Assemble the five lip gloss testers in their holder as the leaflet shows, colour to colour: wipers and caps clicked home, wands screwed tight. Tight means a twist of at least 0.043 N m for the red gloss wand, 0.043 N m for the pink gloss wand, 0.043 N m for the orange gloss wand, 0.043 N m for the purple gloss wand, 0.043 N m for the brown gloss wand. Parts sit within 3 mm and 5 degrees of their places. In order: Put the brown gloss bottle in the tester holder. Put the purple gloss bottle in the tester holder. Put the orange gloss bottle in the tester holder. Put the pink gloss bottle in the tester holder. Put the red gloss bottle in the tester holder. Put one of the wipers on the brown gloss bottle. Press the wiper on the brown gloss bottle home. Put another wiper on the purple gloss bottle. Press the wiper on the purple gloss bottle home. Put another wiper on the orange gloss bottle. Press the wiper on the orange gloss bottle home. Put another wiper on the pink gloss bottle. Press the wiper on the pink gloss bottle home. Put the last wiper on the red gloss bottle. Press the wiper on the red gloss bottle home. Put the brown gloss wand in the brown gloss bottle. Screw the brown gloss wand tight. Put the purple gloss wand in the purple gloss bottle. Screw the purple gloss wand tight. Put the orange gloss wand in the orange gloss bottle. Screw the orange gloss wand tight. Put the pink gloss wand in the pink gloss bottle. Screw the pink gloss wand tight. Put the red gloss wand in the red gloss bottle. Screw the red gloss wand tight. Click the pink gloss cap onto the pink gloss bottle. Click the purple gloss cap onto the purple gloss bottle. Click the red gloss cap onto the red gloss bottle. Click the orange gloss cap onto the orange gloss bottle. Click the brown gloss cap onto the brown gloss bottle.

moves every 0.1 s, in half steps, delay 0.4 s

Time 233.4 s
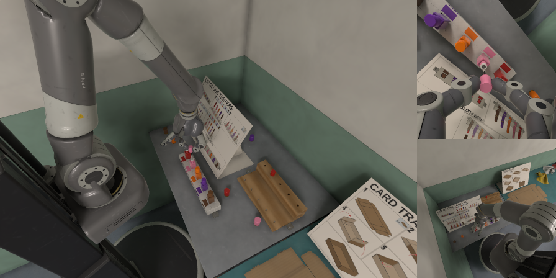C546 R473669398494600503408493538013t500480675i530609670m500517678r470604673e437519356

R498528499
R500522500e513510521
R500518500
R500518500
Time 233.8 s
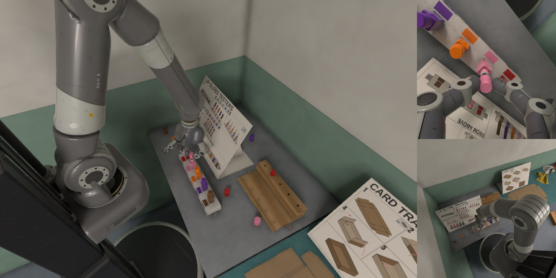C546 R473679398494600503408493538013t500480675i530609670m500517678r470604673e446523362

hold
R502508501
Rt500505499i500499501m500489497r500504497
Rt500503499m500494498
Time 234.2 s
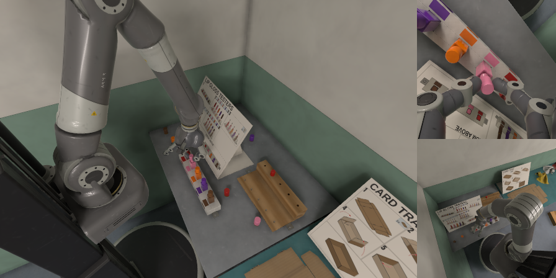C546 R473683398494600503408493538012t500481674i530609670m500517678r470604673e448524365

Rt500503499i500501499r500507496
Ri500504497r500508494
R500504500r500509494
R500508500
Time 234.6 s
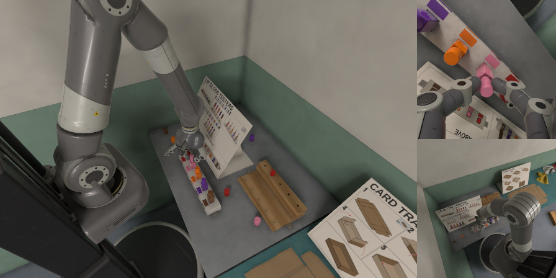C546 R473684398494600503408493538013t500480675i530607671m500516678r470602674e449525366

R500506500
Rt500504499i500505496m500493498
Rt500505498i500504497m500492497r500503498
Rt500506498i500503498m500490497r500501499
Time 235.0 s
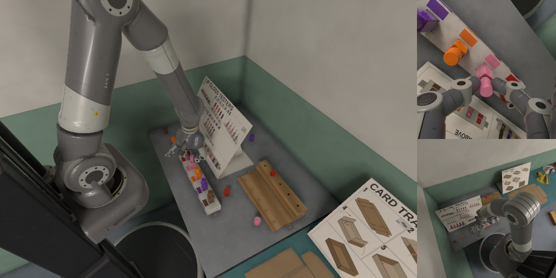C546 R473685398494600503408493538013t500480675i530607671m500516678r470607671e449525367

R500502500500502500500t500508498i500503498m500488496
R500502500500524500500t500509497i500503498m500486495
R500502500500554500500i500502499r500502499
R499502502500582500500r500503498
R499502502500600500500
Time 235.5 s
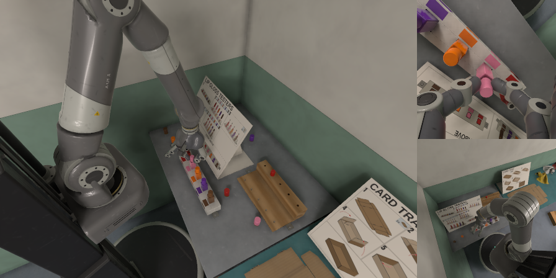C546 R473685398494600503408493538012t500480675i530606671m500516678r470607671e449525366

R499502502500608500500
R499502502500610500500r500499500
R499502502500610500500
R499502502500610500500r500497502e459502532
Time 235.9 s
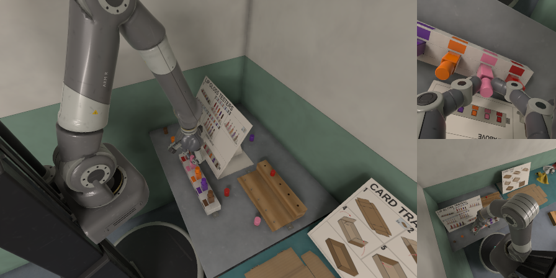C546 R473685398497600506443493582012t500481675i530608670m500516678r470607671e446525369

R500502500500610500500r500494503
R502502501500610500500
R502502501500610500500
R501502503500608500500r500496502
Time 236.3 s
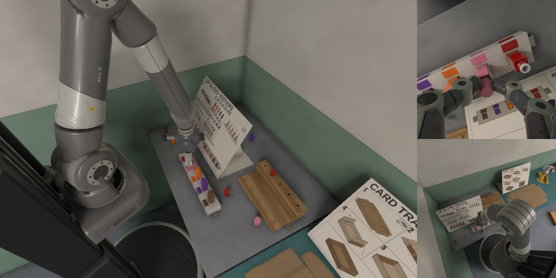C546 R473685399502600507523493597012t500481675i530608670m500516678r470606671e438525374

R501502503498608499500e441520555
R500502500498610499500
R502500501500610500500
R503500499500610500500e440538556
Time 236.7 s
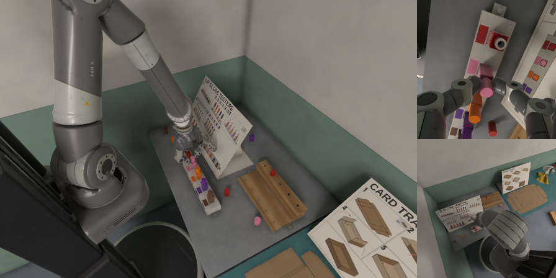C546 R473685399506600503587493548012t500481675i530608670m500516678r470600674e429527382

R503502499500610500500
R502502501500608500500
R502500501500608500500
R501500498498610499500
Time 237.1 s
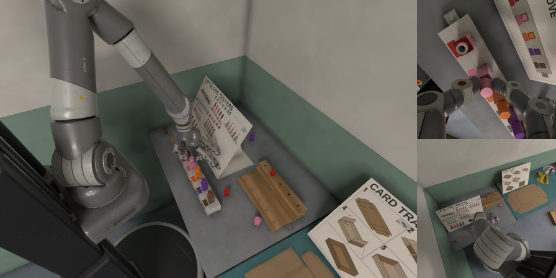C546 R473685399506600497594494467012t500481675i530608670m500516678r470597675e415533394

R501502498498608499500
R501502498500606500500
R499500497500596500500
R499500497503580499500e484540528
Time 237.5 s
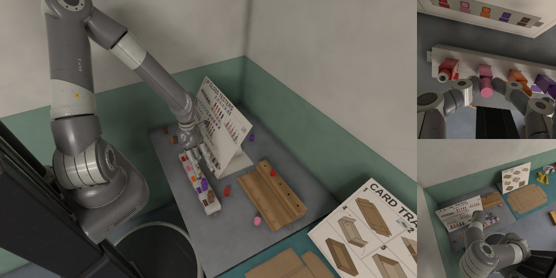C546 R474685399502600493538493408012t500481675i530608670m500516678r470597676e405544405

R500500500503548499500
R500500500500516500500
R501500498
Rt500506498m500490496r500498500
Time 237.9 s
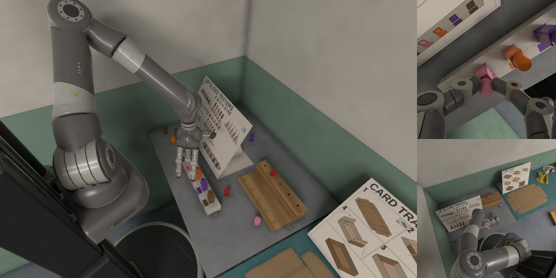C546 R473685399497600494468493406012t500481675i530608670m500516678r470597676e399554413

Rt500503499m500494498r500499500
R500500500500500500500t500502500m500496499r500501500
R500498500t500501500m500498500
R500496500500498500500t500500499m500501500
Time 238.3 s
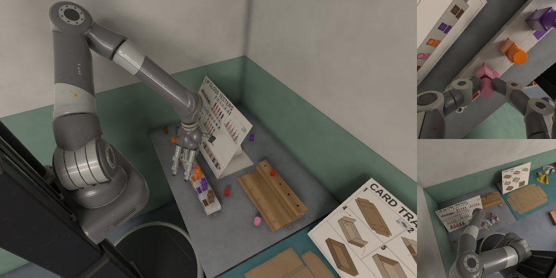C546 R474685399497600494461493408013t500480675i530608670m500516678r470596676e399555414

R499492502501486498500t500498499m500502499
R496488502501468498500t500497499m500503499
R496488499500432500500t500495500i500501499m500505500r500501499
R498492499500398500500t500495500i500509494m500505500r500513492
R500494500500386500500t500497501i500510493r500520487
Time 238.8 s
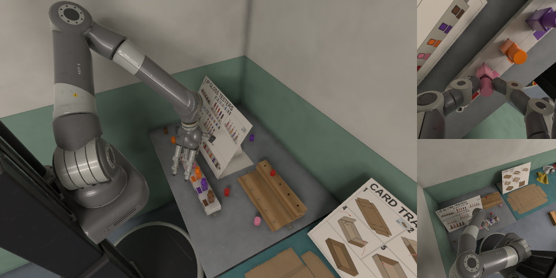C546 R474684399497600494463493408015t500479676i530608670m500518678r470598676e398554412

R500494500500386500500i500511491m500502500r500519487
R497496501500386500500i500509493r500514490
R498498499500386500500i500505496r500509493
R499500497500386500500r500505496
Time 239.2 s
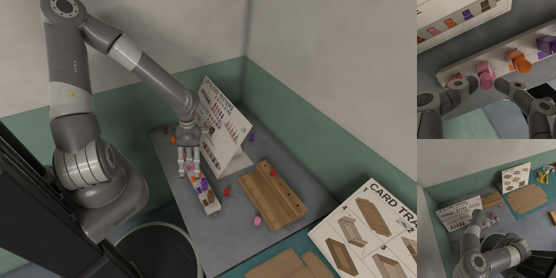C546 R473682399501600494521494402025t500475675i530612667m500523678r470605672e402543404

R501500498500388500500i500505496
R501500498500388500500r500502498
R501498498500386500500i500502498
R499498497500388500500i500502498e545482458
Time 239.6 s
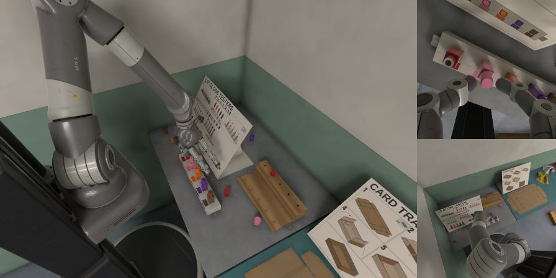C546 R473682399506600497589494455027t500474676i530621661m500524678r470623658e414531391

R499500497500392500500i500503497r500502498
R500500500499392502500
R503500499499392502500
R501500498500392500500
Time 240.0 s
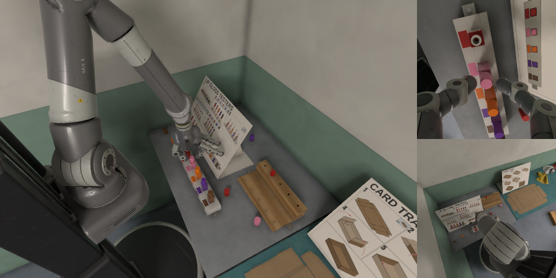C546 R473682399506600503592493539027t500474676i530622659m500524678r470623659e426525380

R500500500500392500500r500503497
R500502500500390500500
R503506499500388500500t500502500i500502498m500499501r500502498
R503506499499400502500t500503499m500497499
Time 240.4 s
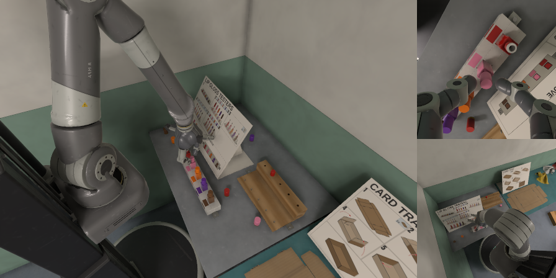C546 R473682399502600506532494595027t500474676i530622659m500524678r470623659e435524373

R502506501499418502500t500502500m500499500e522506496
R499504502502450501500t500505500i500503497m500495500
hold
Rt500505500m500496500
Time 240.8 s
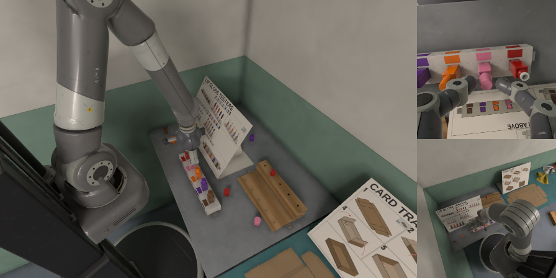C546 R473682398498600505450494586026t500474676i530622660m500524678r470622659e443524369

Rt500505500m500495500
Rt500503499i500503497m500495498
Rt500506497i500500499m500488495r500499501
Rt500510495i500496503m500482492r500495504
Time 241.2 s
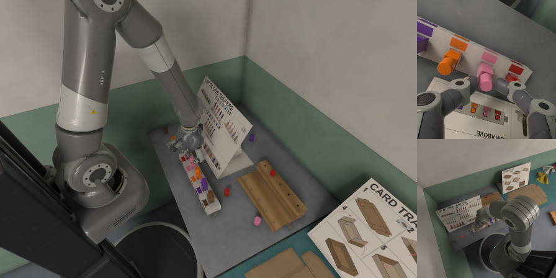C546 R473683399495600505426493567017t500479676i530621660m500519678r470622660e445525368

R500500500500502500500i500494505r500492506
R500502500500524500500t500511496i500495504r500491507
R501502498500554500500i500496503r500492506
R500502500500582500500r500492505
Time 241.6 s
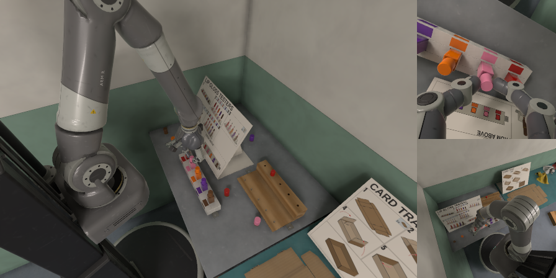C546 R473683399495600505427493568014t500480675i530616664m500517677r470620662e445525368

R498500499500600500500i500497502r500496502
R498500499500608500500r500497502
R498500499500610500500r500494503e462502532
R497500501500610500500
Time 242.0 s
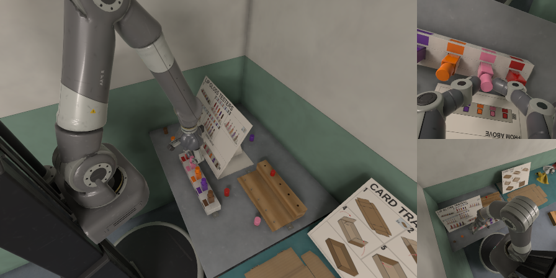C546 R473683399497600506449493586014t500480675i530611668m500517677r470611668e443524370

R499502502500610500500i500499501r500496502
R500502500500610500500r500496502
R500500500500610500500i500499500r500495502
R499500502500610500500
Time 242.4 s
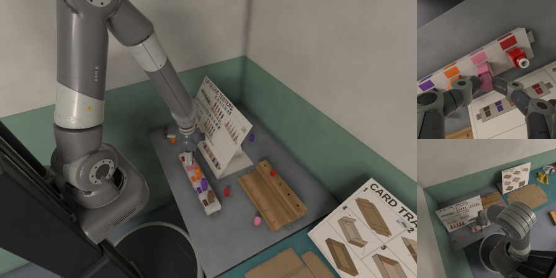C546 R473683398502600506529493595014t500480675i530608670m500517677r470603673e435525376

R499502502500610500500r500496501
R499502502498608499500e438530557
R499500502500608500500
R499500502500610500500
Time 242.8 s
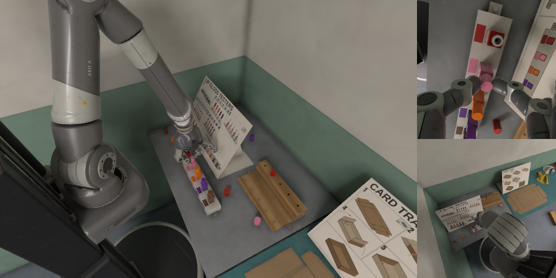C546 R473683399505600503591494541014t500480675i530605672m500517677r470597675e425527384

R503502499500610500500e441548559
R502502501500610500500
R501500503500610500500
R501502498500610500500
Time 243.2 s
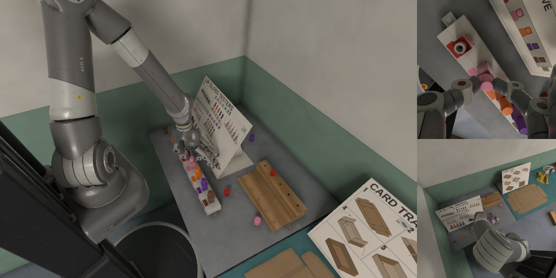C546 R473684399505600497586494450014t500480675i530602674m500517677r470594676e412534395

R501502498500608500500
R502500501500596500500
R502500501500578500500
R501500498500548500500
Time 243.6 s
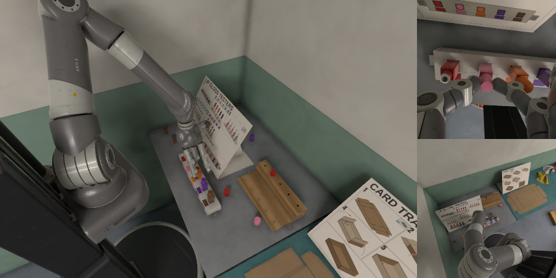C546 R473684399502600494529494405014t500480675i530602674m500517677r470595676e401546407

hold
hold
Rt500509497i500506497m500486495
R500498500t500504499i500502499m500494498
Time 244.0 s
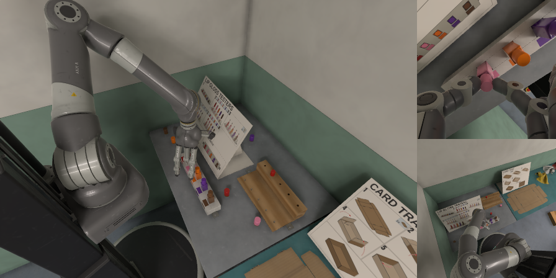C546 R473684399498600494463494407014t500480675i530602674m500517677r470595676e397554413

R500496500500488500500t500499500i500499500m500501500
R500496500500470500500t500498500m500502500
R498492499500434500500t500497500i500498501m500503500
R498486499500402500500t500496500i500497502m500503500
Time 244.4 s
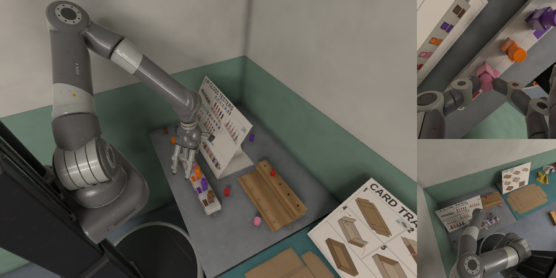C546 R473684399498600494461494408014t500480675i530604673m500517677r470595676e397554413

R498486499500388500500i500502499m500503500r500507497
R500490500500386500500t500497500i500514491m500503500r500518490
R500496500500386500500t500498500i500513492r500520489
R498498499500386500500i500516488r500519488
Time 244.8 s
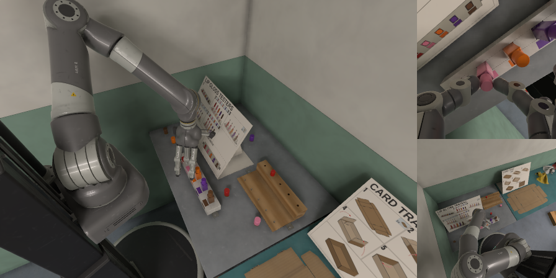C546 R473682399500600494497494400020t500478676i530602674m500520678r470595676e400546406

R498498499498386499500t500499500i500511491r500512491
R500500500498386499500m500501500r500508494e549464449
R499500497500388500500i500509492r500504496
R499500497499386502500i500505496r500503497
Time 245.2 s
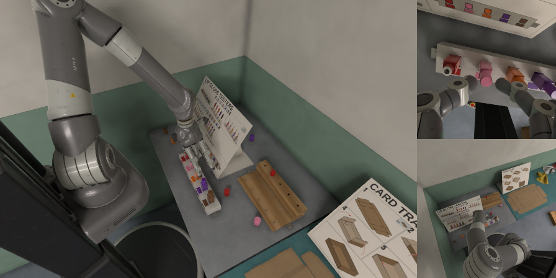C546 R473681399505600496575494434026t500474676i530613667m500524678r470613666e410533394

R501498498499388502500i500505496r500505496
R501500498500390500500r500503497
R501500498502392501500e543490464
R501500498499394502500i500502498r500505496
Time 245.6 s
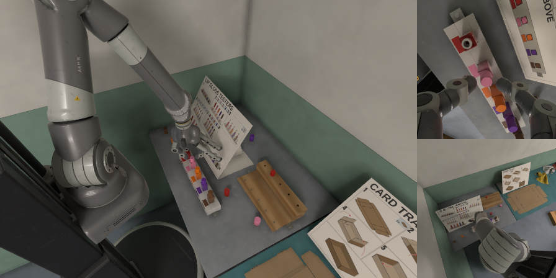C546 R473681399507600501598493516028t500474676i530621661m500524678r470621660e422526382

R500500500500392500500r500503497
R502502501500392500500
R503504499500392500500r500505496
R503510499499392502500t500501500i500502498r500505495
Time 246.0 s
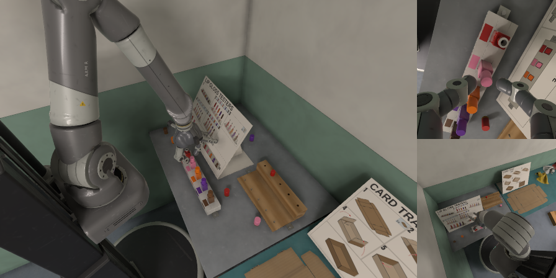C546 R473681398503600505552494585028t500474676i530623659m500525678r470620661e431523374

R502512501499402502500t500502500m500498500r500505496
R500512500502416501500t500506498i500499500m500491497r500501499
R500508500502444501500t500505500i500502498m500496500r500504497
R500502500500478500500m500497501
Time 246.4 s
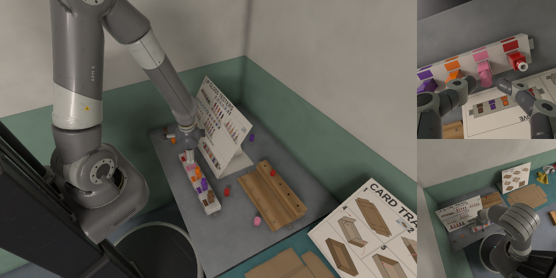C546 R473681399499600506472494596028t500474676i530623659m500525678r470621660e440524370

R500500500500496500500t500503501m500499502
Rt500504501m500496501
Rt500501500m500499500
Rt500505498i500502498m500491496r500497502
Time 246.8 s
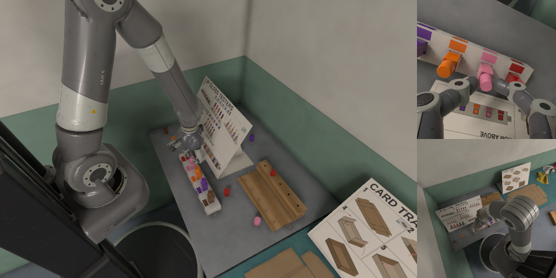C546 R473684399495600504427494568018t500478675i530620662m500520677r470622659e445525369

Rt500509496i500498501m500484493r500493506
Rt500512494i500494505m500480491r500493506
R500500500500520500500t500512495i500493505m500481492r500492506e491500510
R500502500500550500500t500513495i500495504m500480492r500492506
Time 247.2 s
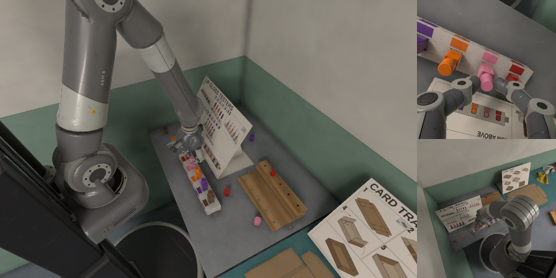C546 R473683398495600504426494567016t500480676i530621660m500519679r470624657e445525368

R497502501500576500500i500496503r500492506
R498500499500596500500i500494504r500492505
R498500499500608500500i500497502r500492505
R499502502500610500500r500492505
